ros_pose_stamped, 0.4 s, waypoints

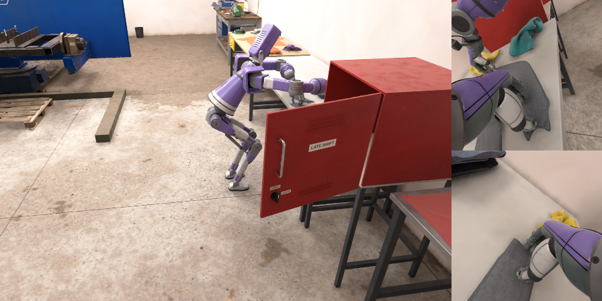R 684 -325 817, -1 1 -100, 100 -3 -1, 41, tips 15 19 125, 21 75 126, 4 75 125, -12 76 122. L 431 -149 818, 2 -1 -100, -51 86 -2, 42, tips 15 -18 124, 21 -75 125, 4 -75 125, -12 -76 122. Base. Camera -467 -2408 1742, 13 86 -50, 99 -15 0
right_pose: {position: {x: 0.6836, y: -0.3253, z: 0.8175}, orientation: {x: -0.716, y: -0.698, z: 0.001, w: 0.006}}
right_gripper: {position: 0.0414}
right_thumb: {thumb_x: 0.0149, thumb_y: 0.0186, thumb_z: 0.1245}
right_index: {index_x: 0.0211, index_y: 0.0751, index_z: 0.1256}
right_middle: {middle_x: 0.0040, middle_y: 0.0750, middle_z: 0.1254}
right_ring: {ring_x: -0.0124, ring_y: 0.0755, ring_z: 0.1218}
left_pose: {position: {x: 0.4308, y: -0.1494, z: 0.8182}, orientation: {x: -0.263, y: 0.965, z: -0.009, w: 0.005}}
left_gripper: {position: 0.0417}
left_thumb: {thumb_x: 0.0146, thumb_y: -0.0184, thumb_z: 0.1243}
left_index: {index_x: 0.0212, index_y: -0.0748, index_z: 0.1251}
left_middle: {middle_x: 0.0038, middle_y: -0.0753, middle_z: 0.1252}
left_ring: {ring_x: -0.0123, ring_y: -0.0755, ring_z: 0.1216}
base: {forward: 0.0000, left: 0.0000, turn_left: 0.000}

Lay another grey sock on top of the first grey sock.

right_pose: {position: {x: 0.6838, y: -0.3252, z: 0.8125}, orientation: {x: -0.716, y: -0.698, z: 0.001, w: 0.006}}
right_gripper: {position: 0.0417}
right_thumb: {thumb_x: 0.0150, thumb_y: 0.0184, thumb_z: 0.1245}
right_index: {index_x: 0.0211, index_y: 0.0749, index_z: 0.1255}
right_middle: {middle_x: 0.0041, middle_y: 0.0750, middle_z: 0.1254}
right_ring: {ring_x: -0.0124, ring_y: 0.0754, ring_z: 0.1218}
left_pose: {position: {x: 0.4315, y: -0.1496, z: 0.8127}, orientation: {x: -0.262, y: 0.965, z: -0.008, w: 0.005}}
left_gripper: {position: 0.0414}
left_thumb: {thumb_x: 0.0148, thumb_y: -0.0181, thumb_z: 0.1243}
left_middle: {middle_x: 0.0039, middle_y: -0.0751, middle_z: 0.1251}
base: {forward: 0.0001, left: 0.0000, turn_left: 0.000}
